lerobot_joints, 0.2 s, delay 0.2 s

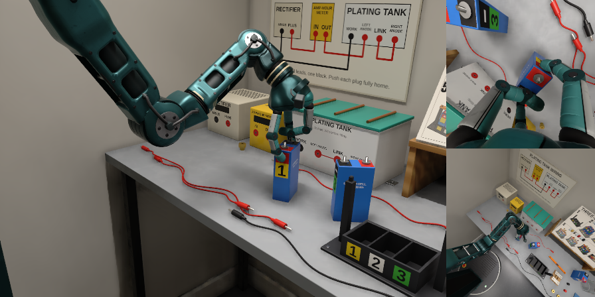R joints 9 26 99 -45 -93 -132, 529 -175 122, 7 -20 -98, -30 93 -21, 65, tips 0 28 104, 41 24 154, -40 23 154. Torso joints 652. Base. Camera -183 -644 437, 67 66 -35, 70 -71 0
{"j1.pos": 8.7, "j2.pos": 25.9, "j3.pos": 98.5, "j4.pos": -44.8, "j5.pos": -93.0, "j6.pos": -132.4, "grip.pos": 44, "thumb_x.pos": 0.0, "thumb_y.pos": 28.4, "thumb_z.pos": 104.0, "index_x.pos": 41.1, "index_y.pos": 23.7, "index_z.pos": 154.3, "middle_x.pos": -39.7, "middle_y.pos": 22.9, "middle_z.pos": 154.4, "t1.pos": 651.7, "forward.pos": 0.0, "left.pos": 0.0, "turn_left.pos": 0.0}

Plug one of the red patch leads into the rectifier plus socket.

{"j1.pos": 8.7, "j2.pos": 26.0, "j3.pos": 98.3, "j4.pos": -44.6, "j5.pos": -93.1, "j6.pos": -132.4, "grip.pos": 68, "thumb_x.pos": 0.0, "thumb_y.pos": 29.4, "thumb_z.pos": 105.9, "index_x.pos": 65.9, "index_y.pos": 38.4, "index_z.pos": 151.4, "middle_x.pos": -64.6, "middle_y.pos": 37.6, "middle_z.pos": 152.0, "t1.pos": 651.7, "forward.pos": -0.1, "left.pos": 0.0, "turn_left.pos": 0.0}
